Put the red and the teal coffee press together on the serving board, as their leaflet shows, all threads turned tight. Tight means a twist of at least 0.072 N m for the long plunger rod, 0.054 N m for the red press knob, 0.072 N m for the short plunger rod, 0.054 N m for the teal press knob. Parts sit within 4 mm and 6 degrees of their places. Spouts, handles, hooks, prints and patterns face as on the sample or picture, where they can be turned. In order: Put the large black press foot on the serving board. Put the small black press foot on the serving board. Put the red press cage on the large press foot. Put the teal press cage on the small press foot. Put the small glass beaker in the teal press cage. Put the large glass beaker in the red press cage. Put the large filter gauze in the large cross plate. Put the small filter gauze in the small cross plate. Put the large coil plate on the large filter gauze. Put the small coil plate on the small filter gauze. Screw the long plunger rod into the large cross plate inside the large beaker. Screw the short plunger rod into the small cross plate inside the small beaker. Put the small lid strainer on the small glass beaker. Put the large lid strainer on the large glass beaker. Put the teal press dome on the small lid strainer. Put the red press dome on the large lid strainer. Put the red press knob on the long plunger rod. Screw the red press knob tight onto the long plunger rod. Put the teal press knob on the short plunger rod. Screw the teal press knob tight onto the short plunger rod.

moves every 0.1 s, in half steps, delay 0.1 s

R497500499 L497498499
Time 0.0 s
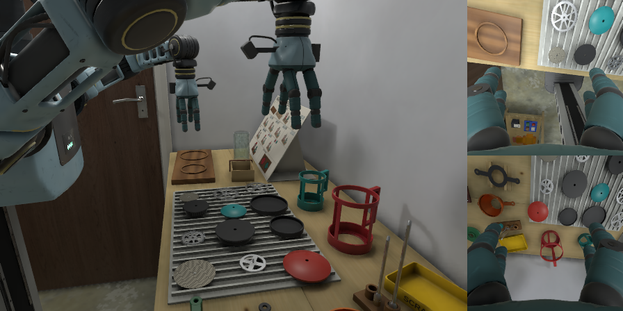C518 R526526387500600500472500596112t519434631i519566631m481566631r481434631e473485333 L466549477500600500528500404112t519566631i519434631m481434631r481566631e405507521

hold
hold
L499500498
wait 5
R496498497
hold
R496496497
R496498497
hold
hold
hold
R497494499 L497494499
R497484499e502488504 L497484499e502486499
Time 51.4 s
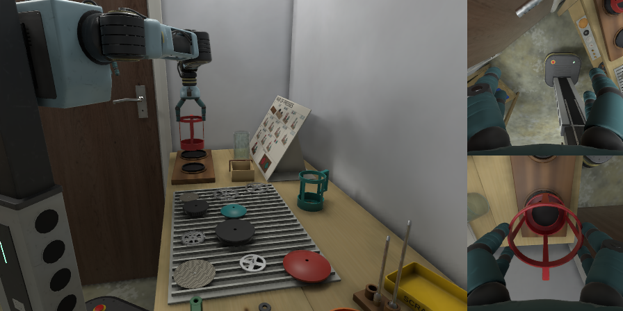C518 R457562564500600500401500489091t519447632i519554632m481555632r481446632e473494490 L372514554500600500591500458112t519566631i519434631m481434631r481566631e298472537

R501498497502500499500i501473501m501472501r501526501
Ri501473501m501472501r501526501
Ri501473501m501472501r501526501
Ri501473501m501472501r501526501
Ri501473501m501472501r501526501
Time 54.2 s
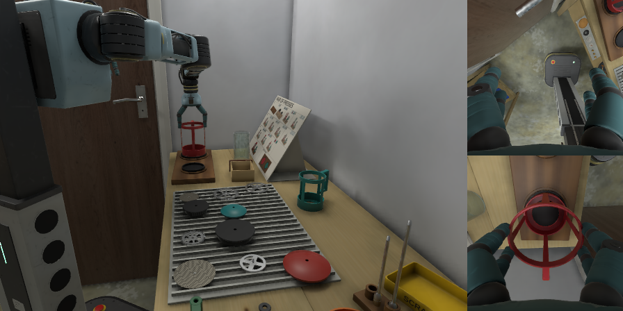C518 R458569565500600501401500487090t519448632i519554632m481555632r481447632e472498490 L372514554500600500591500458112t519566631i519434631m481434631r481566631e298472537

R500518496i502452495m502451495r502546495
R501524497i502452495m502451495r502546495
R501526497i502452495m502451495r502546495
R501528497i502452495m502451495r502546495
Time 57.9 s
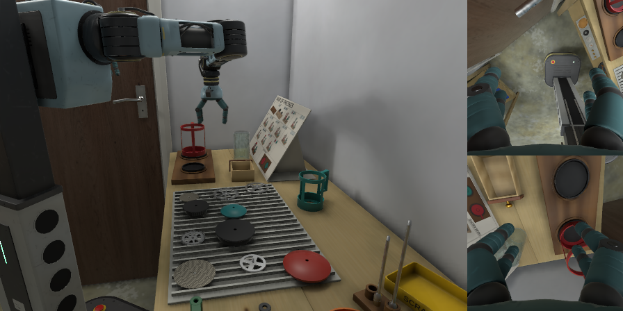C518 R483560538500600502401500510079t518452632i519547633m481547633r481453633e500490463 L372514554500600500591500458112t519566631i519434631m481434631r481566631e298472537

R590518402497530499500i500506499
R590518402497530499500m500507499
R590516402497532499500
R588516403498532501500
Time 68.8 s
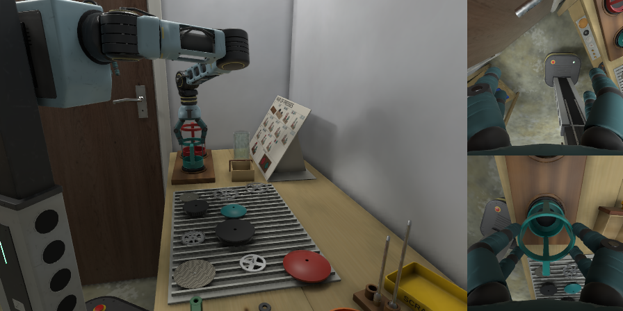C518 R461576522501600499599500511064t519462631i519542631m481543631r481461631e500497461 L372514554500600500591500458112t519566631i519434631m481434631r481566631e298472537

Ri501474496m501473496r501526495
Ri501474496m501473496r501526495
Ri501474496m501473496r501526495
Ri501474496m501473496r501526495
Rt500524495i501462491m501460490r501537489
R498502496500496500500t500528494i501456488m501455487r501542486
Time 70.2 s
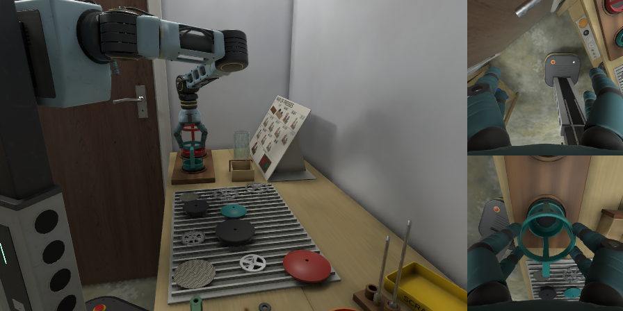C518 R461579522500600500599500513063t519462630i519542631m481542631r481462631e500497462 L372514553500600500591500458112t519566631i519434631m481434631r481566631e298472537

hold
hold
R503510496
R502500495
hold
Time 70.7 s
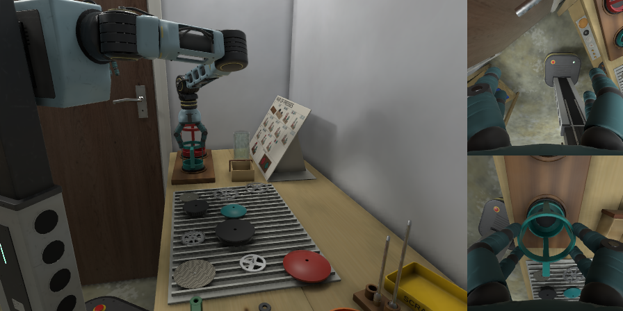C518 R461579522500600499599500513063t519462630i519542631m481542631r481462631e499497462 L372514554500600500591500458112t519566631i519434631m481434631r481566631e298472537

R500500496
hold
hold
hold
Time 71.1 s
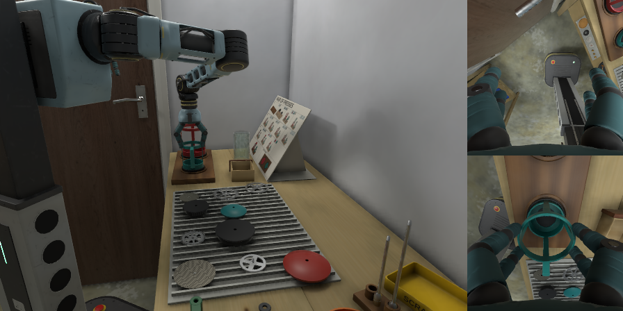C518 R461579522500600499599500513063t519462630i519542631m481542631r481462631e500497462 L372514554500600500591500458112t519566631i519434631m481434631r481566631e298472537

hold
Rt500515498i500476497m500476497r500523496
Rt501500500i500501500m500499500r500501500
Rt500498500i500502500m500502500r500498500
Rt500496500i500503500m500504500r500496500
Rt499488500i500509500m500509500r500489500
Rt499487500i500510500m500510500r500488500
Rt499493500i500506500m500504500r500493500
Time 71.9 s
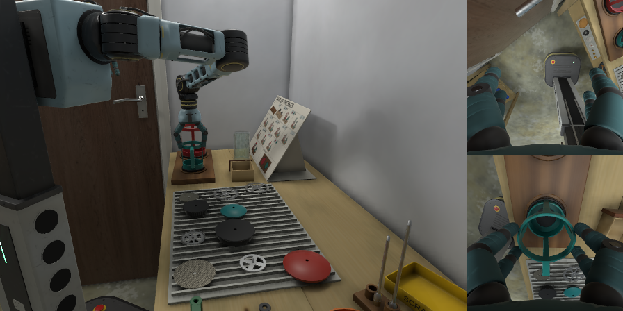C518 R461579522500600499599500513075t520456631i519547631m481548631r481456631e500497462 L372514554500600500591500458112t519566631i519434631m481434631r481566631e298472537

Ri500499500m500499500
Rt500501501
hold
hold
R503470501500508500500t500503500i500497500m500496500r500504500
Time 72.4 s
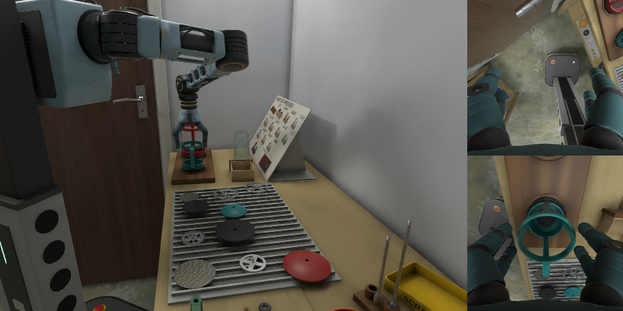C518 R461579522500600499599500513085t519449631i519551631m481551631r481449631e500497462 L372514554500600500591500458112t519566631i519434631m481434631r481566631e298472537

R507442505503520501500t500507500i500491501m500491501r500509501
R522436515507544501500t500501500i500497500m500496500r500503500
R537450526509568500500t500498500i500502500m500502500r500498500
R548468535510584502500
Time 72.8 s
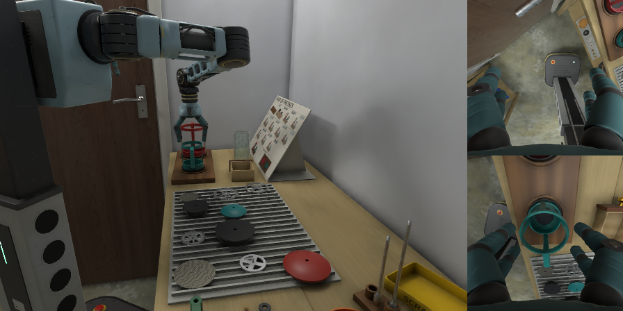C518 R462572524500600501600500502075t519454631i519545632m481545632r481455632e501495460 L372514554500600500591500458112t519566631i519434631m481434631r481566631e298472537

R550482539511590503500
R549490537512592505500
R546494534513592507500e500498500
R545496533513592507500
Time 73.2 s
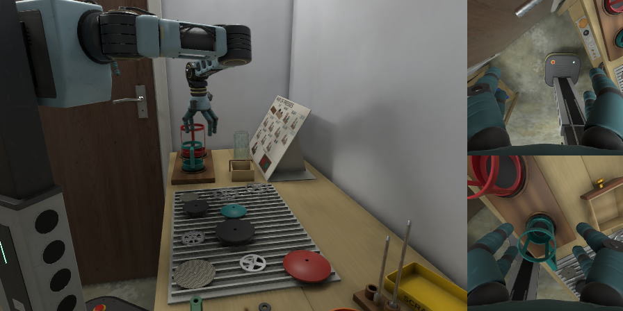C518 R471567530500600507587503451082t519451631i519549632m481549631r481451631e502494459 L372514554500600500591500458112t519566631i519434631m481434631r481566631e298472537

R542496532514592509500m500501500
R542498532514592509500
R542498532515590510500
R541498530514590513500
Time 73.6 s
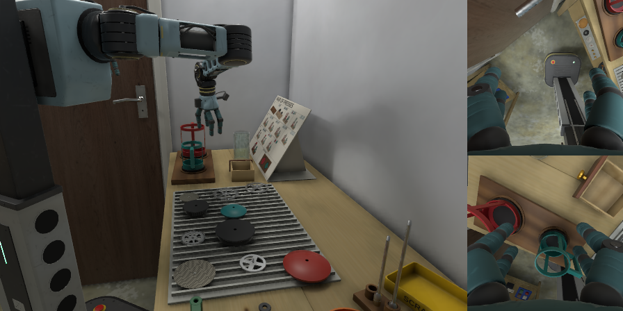C518 R479567536501599514548512413082t519451631i519549631m481549631r481451631e502494458 L372514554500600500591500458112t519566631i519434631m481434631r481566631e298471537

R540498528515590515500
R540498528514590517500
R539496531515590519500
R539498531513590520500
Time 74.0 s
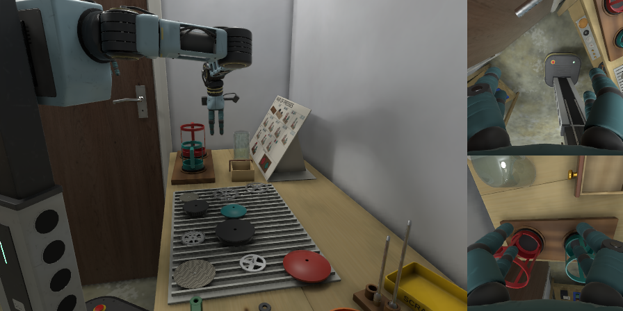C518 R486567542502598521495521402082t519451631i519549631m481550631r481451631e502496458 L372514554500600500591500458112t519566631i519434631m481434631r481566631e298471537

R539498531514590522500
R541498530514588522500e496506509
R544498531515588524500e496504509
R545496533516588525500
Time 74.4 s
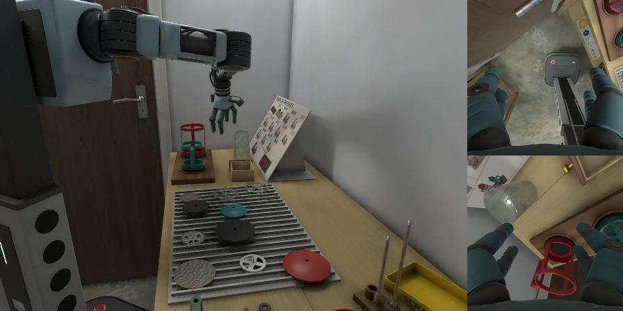C518 R493567548502596528443524422082t519451631i519549631m481550631r481451631e501498458 L372514554500600500591500458112t519566631i519434631m481434631r481566631e298472537

R546496534515588528500
R549496537516586530500
R550498539516586530500
R554496541515580528500
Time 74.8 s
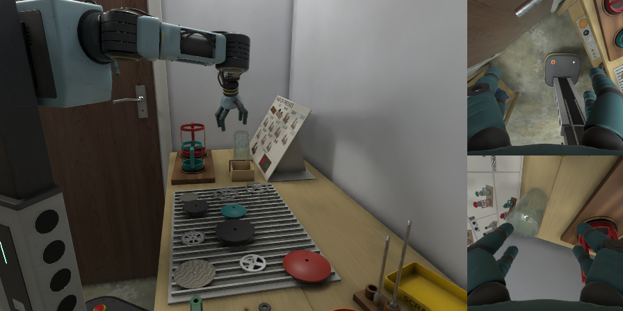C518 R501566555503594534408516464082t519451631i519549631m481550631r481451631e500499460 L372514554500600500591500458112t519566631i519434631m481434631r481566631e298472537

R550498539512570527500
R535498527509546518500
R516498512505524509500
hold
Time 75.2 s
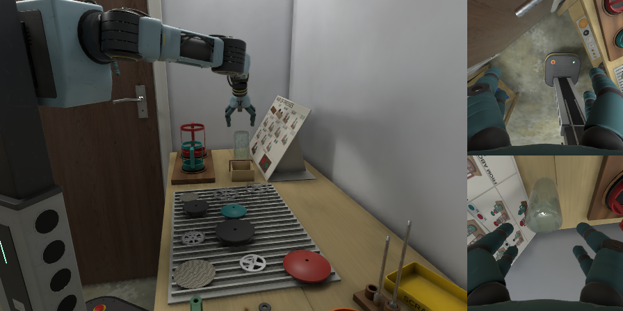C518 R510566562503592540400501506082t519451631i519549631m481550631r481451631e497501465 L372514554500600500591500458112t519566631i519434631m481434631r481566631e298472537

hold
hold
hold
R500504504502516499500
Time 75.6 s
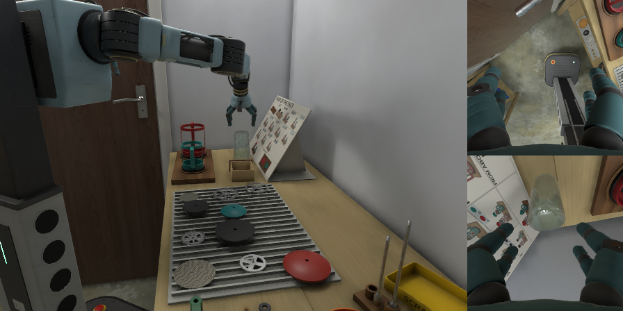C518 R511566562504591540401500510082t519451631i519549631m481550631r481451631e497501465 L372514554500600500591500458112t519566631i519434631m481434631r481566631e298472537

R498510510502530499500
R497514511500536500500
R496514509500532500500
R497514506500524500500
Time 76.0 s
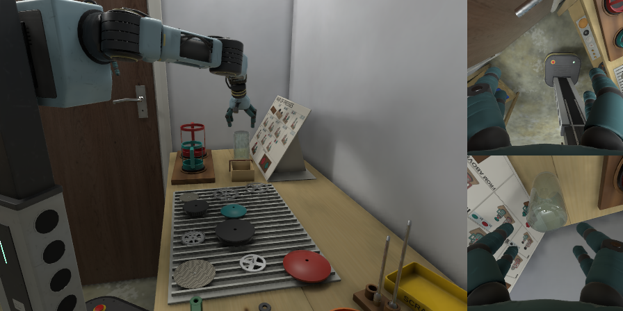C518 R511568564510591539403500526082t519451631i519549631m481550631r481451631e496501467 L372514554500600500591500458112t519566631i519434631m481434631r481566631e298472537

R497516504502516499500
R498522501
R499530498499504498500
R501534497
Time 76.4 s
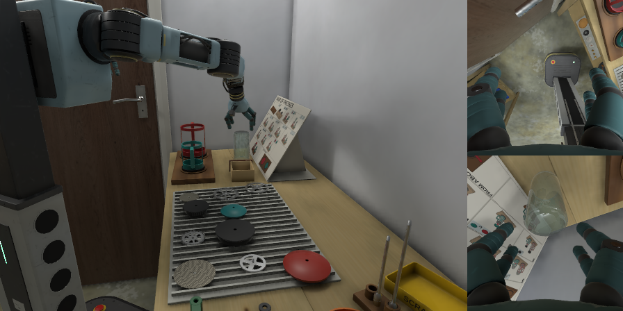C518 R511571565514591539406500534082t519451631i519549631m481550631r481451631e494503469 L372514554500600500591500458112t519566631i519434631m481434631r481566631e298472537

R498536496500500500500
R499536498
R498536496
R498534496
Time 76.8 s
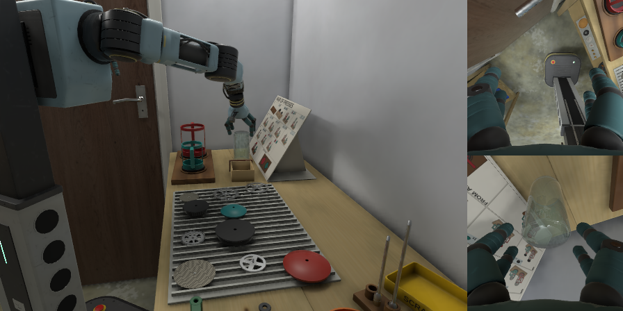C518 R511578565514591538406500535082t519451631i519549631m481550631r481451631e493505471 L372514554500600500591500458112t519566631i519434631m481434631r481566631e298472537

R498532496
R498524496
hold
R499502498
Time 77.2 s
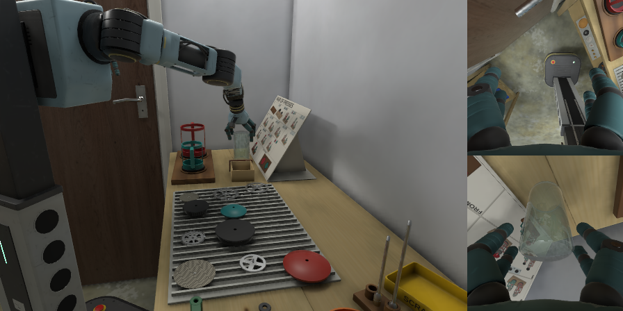C518 R511583565514591538406500535082t519451631i519549631m481550631r481451631e491508472 L372514554500600500591500458112t519566631i519434631m481434631r481566631e298472537

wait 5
R498498496
hold
R498498496
hold
hold
Rt500504500i500496500m500496500r500504500
hold
Rt500504500m500496500
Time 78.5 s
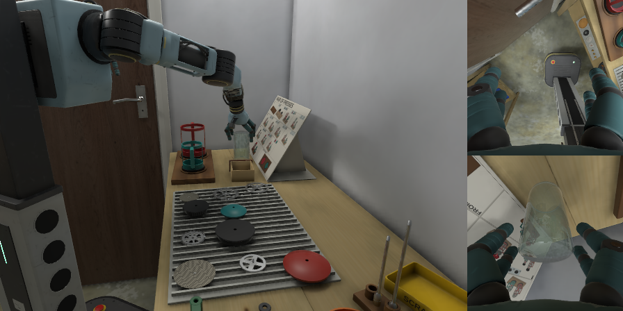C518 R510583565514591538406500535081t519451631i519549631m481549631r481452631e491508472 L372514554500600500591500458112t519566631i519434631m481434631r481566631e298472537

Rt500504500i500496500m500496500r500504500
Rt500504500i500496500m500496500r500504500
Rt500504500i500496500m500496500r500504500
Rt500504500i500496500m500496500r500504500
Rt500504500i500496500m500496500r500504500
Rt500505500i500496500m500496500r500504500
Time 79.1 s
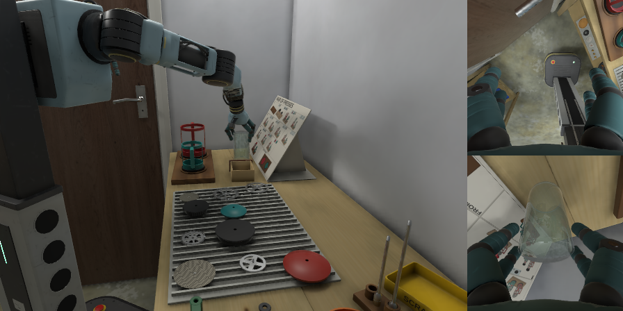C518 R510583565514591538406500535066t519459631i519542631m481542631r481458631e491508472 L372514554500600500591500458112t519566631i519434631m481434631r481566631e298472537

Rt500505500i500496500m500501500r500504500
Rt500501500i500500499m500501500r500504500
Rt500507499i500488499m500487499r500512499
Rt500516497i500474495m500472495r500524495
Rt500522495i500464491m500463491r500533491
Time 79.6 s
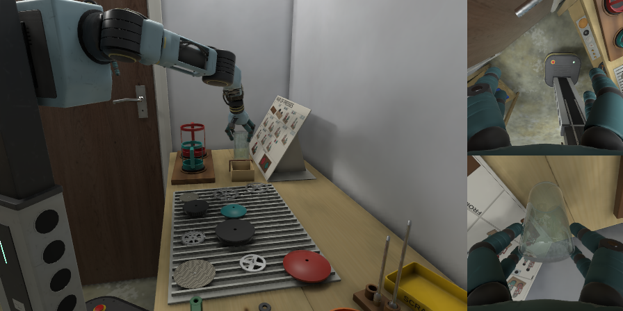C518 R510583565514591538406500535059t519464631i519539631m481540631r481463631e491508472 L372514554500600500591500458112t519566631i519434631m481434631r481566631e298472537

Rr500533491
hold
hold
R496466497501502502500 L478502498500492500500
R491434496502504508500 L457506500500482500500
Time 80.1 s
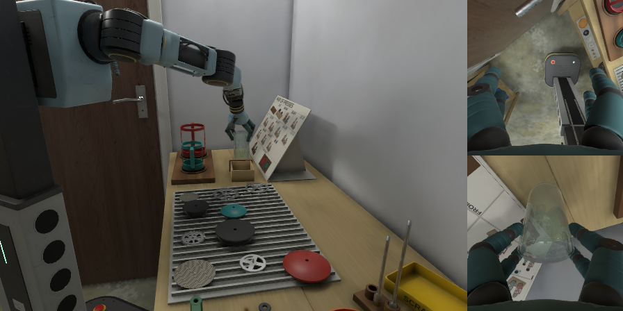C518 R510583565514591538406500535056t519465631i519537631m481539631r481463631e491508472 L372514554500600500591500458112t519566631i519434631m481434631r481566631e298472537

R478400493506508520500 L436508500500472500500
R462384489509514534500 L429508499500466500500
R449376486511518546500e534460466 L434508499500468500500
R442378486510522556500e528462464 L444508501500474500500
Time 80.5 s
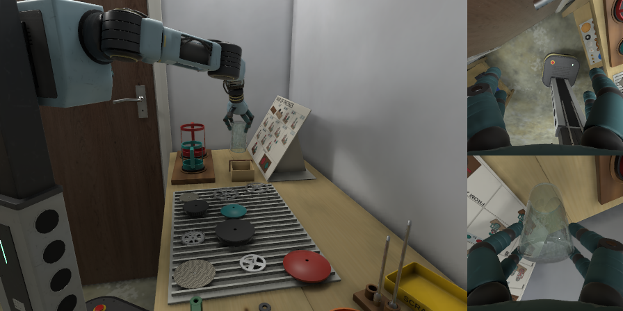C518 R507570565507591540408490539056t519465631i519537631m481539631r481463631e496503467 L363515554500600500596500471112t519566631i519434631m481434631r481566631e291475533

R438382486508522562500e522472470 L463506499
R433388486505522563500 L483502498501492502500
R423400483501522565500 L495500498501498502500
R410416480498520564500
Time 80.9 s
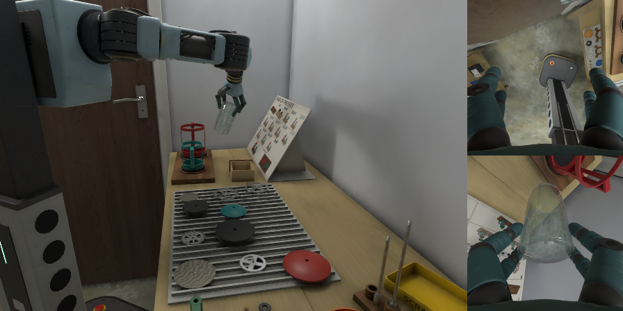C518 R496550562483587545423459549056t520465631i519537631m481538631r481463631e500498461 L356517555501600500598499482112t519566631i519434631m481434631r481566631e285478529

R393454478496518564500
R386492477494516560500
R388522478493514551500
R403534480492510540500
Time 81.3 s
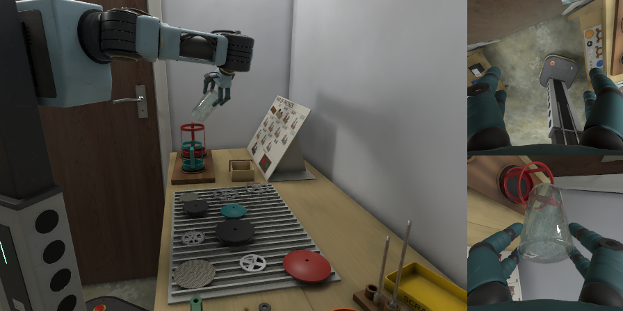C518 R479540559458577548449436558056t520465631i519537631m481538631r481463631e502499456 L356517555500600500598500482112t519566631i519434631m481434631r481566631e285478529

R435526485496506527500
hold
hold
hold
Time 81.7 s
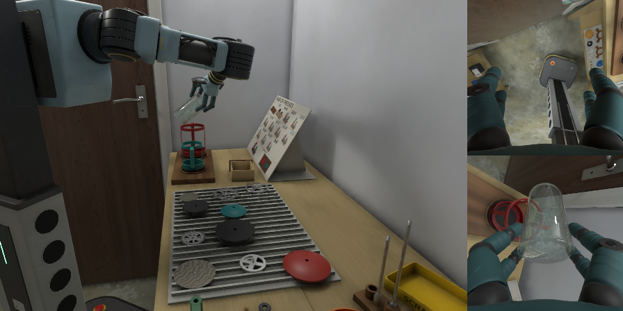C518 R466545557447570548464430562056t520465631i519537631m481538631r481463631e502503454 L356517555500600500598500482112t519566631i519434631m481434631r481566631e285478529

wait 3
L500498496
hold
hold
L498498496
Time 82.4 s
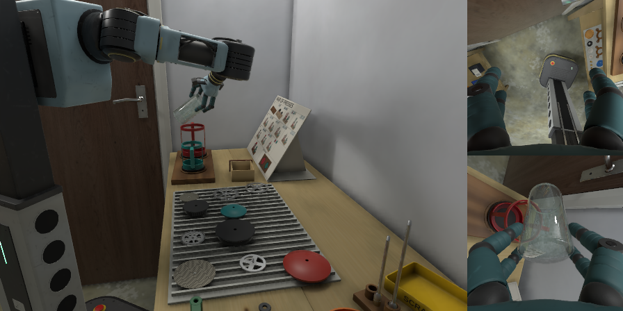C518 R466545557446569548465430562056t520465631i519537631m481538631r481463631e502504454 L356516554500600500598500482112t519566631i519434631m481434631r481566631e285478529

hold
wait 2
B499499496
B495496486
R500498496 B490491471
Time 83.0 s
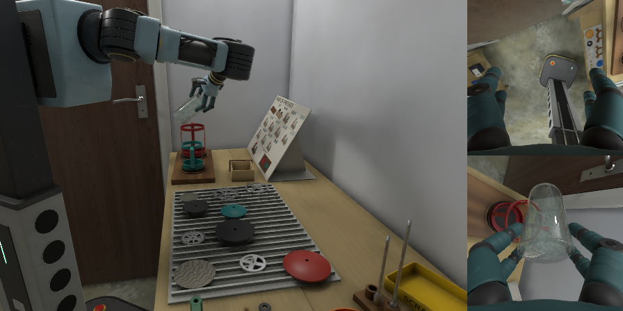C518 R466545557446569548465430562056t520465631i519537631m481538631r481463631e502504453 L356516554500600500598500482112t519566631i519434631m481434631r481566631e285478529

B486487457
B482483445
B478481436
B476480431
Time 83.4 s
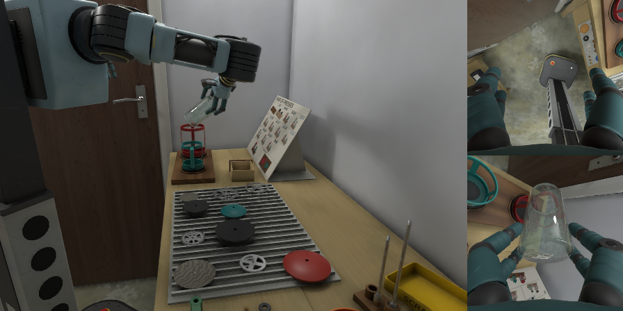C518 R482545538453569554473430566056t519465631i519537631m481538631r481463631e505503431 L372516549500600500595500470112t519566631i519434631m481434631r481566631e299478532

Ri501467491m501466491r501533491 B476479429
B477480430
B478482435
B481484444
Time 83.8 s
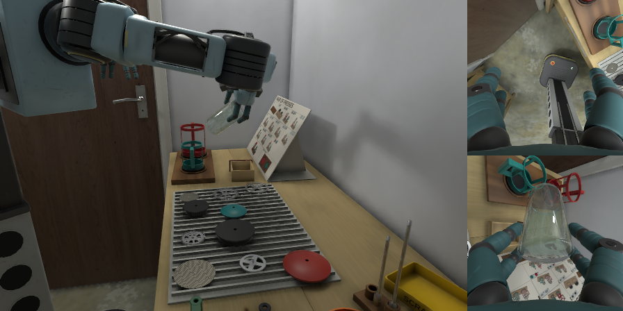C518 R503545500465569563487430570056t520465631i519537631m481538631r481463631e504504391 L399516534500600500587500451112t519566631i519434631m481434631r481566631e324478533

Ri501467491m501466491r501533491 B485486456
R496498502498500501500i501467491m501466491r501533491 B490490469
Ri501467491m501466491r501533491 B495495484
Ri501467491m501466491r501533491 B500497492
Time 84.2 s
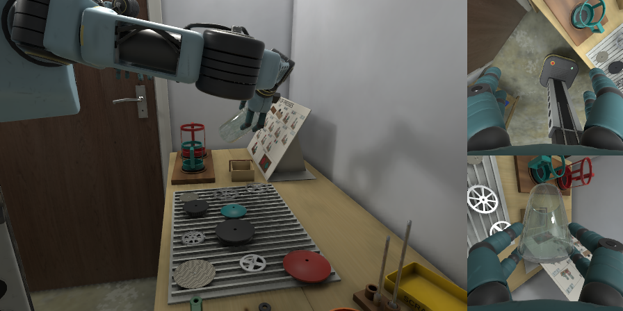C518 R513545472474569567498430571056t520465631i519537631m481538631r481463631e498504365 L414516521500600500579500439112t519566631i519434631m481434631r481566631e340478531

Ri501467491m501466491r501533491 B503493485
Ri501467491m501466491r501533491 B505485470
Rt499520496i501467491m501466491r501533491 B506477455
Ri501467491m501466491r501533491 B507470444
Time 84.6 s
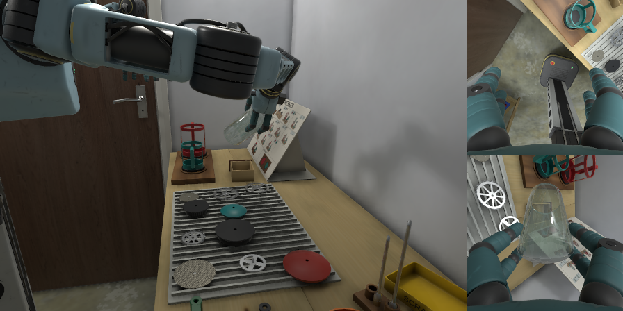C518 R518545465478570568501431572056t520465631i519537631m481538631r481463631e498504357 L422517519501600499576499435112t519566631i519434631m481434631r481566631e349478531

Ri502467491m502466491r502533491 B508466435
Ri502467491m502466491r502533491 B508464431
Ri502467492m502466491r502533491 B508463430
Ri502467492m502466491r502533491 B508465432
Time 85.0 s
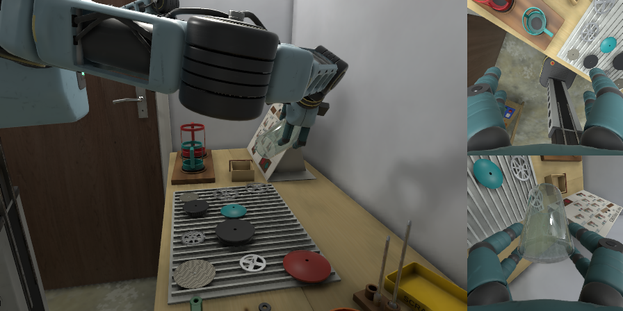C518 R538545426491570571515430570056t519465631i519537631m481538631r481463631e497503326 L454516497500600500562500421112t519566631i519434631m481434631r481566631e384478525

Ri502467491m502466491r502533491 B507469438
Ri502467491m502466491r502533491 B506473448
Ri502467491m502466491r502533491 B505479461
Ri502467491m502466491r502533491 B504487475
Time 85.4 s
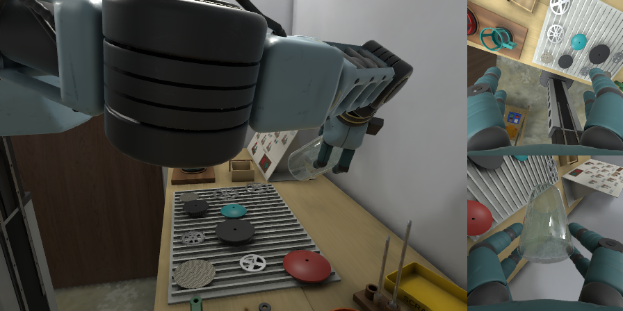C518 R549545387504569572528430566056t519465631i519537631m481538631r481463631e490503296 L480516472500600500546500411112t519566631i519434631m481434631r481566631e416478513

Ri502467491m502466491r502533491 B502495489
Ri502467491m502466491r502533491
Ri502467491m502466491r502533491
Ri502467491m502466491r502533491
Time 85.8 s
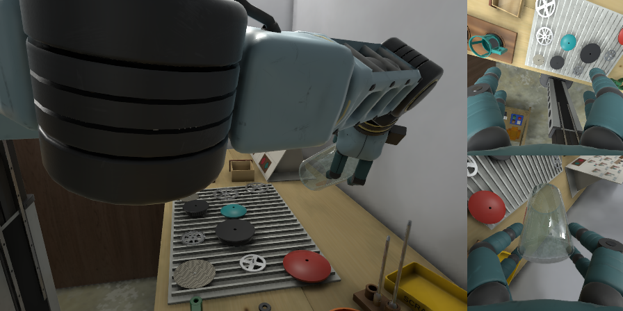C518 R551545377508570571531430565056t519465631i519537631m481538631r481463631e487503289 L485516466500600500542500409112t519566631i519434631m481434631r481566631e424478509

Ri502467491m502466491r502533491
Ri502467491m502466491r502533491
Ri502467491m502466491r502533491
Ri502467491m502466491r502533491
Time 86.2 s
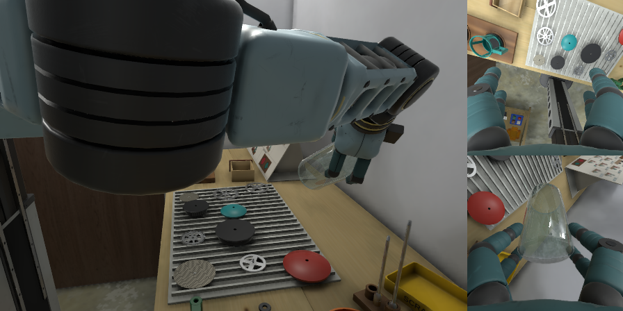C518 R551545377508570571531430565056t519465631i519537631m481538631r481463631e488503289 L485516466500600500542500409112t519566631i519434631m481434631r481566631e424478509

Ri502467491m502466491r502533491
Ri502467492m502466491r502533491
Ri502467492m502466491r502533491
Ri502467491m502466491r502533491
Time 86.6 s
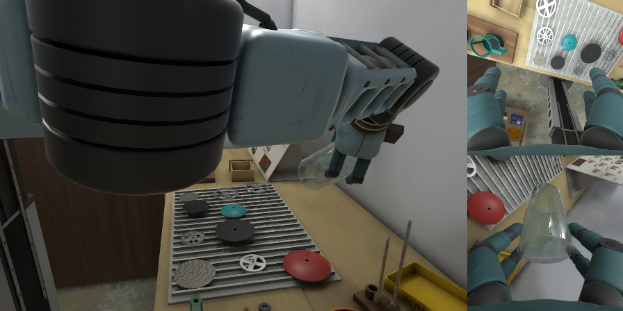C518 R551545378508570571531430565056t519465631i519537631m481538631r481463631e488503289 L485516466500600500542500409112t519566631i519434631m481434631r481566631e424478509

Ri502467491m502466491r502533491
R485496510506502506500i502467491m502466491r502533491 L503504494492490498500t500488500i500512500m500512500r500488500
R467494531517504518500i502467491m502466491r502533491 L511512483477474492500
R448492551526508531500i502467491m502466491r502533491 L518518474464460488500t500489500i500511500m500511500r500489500
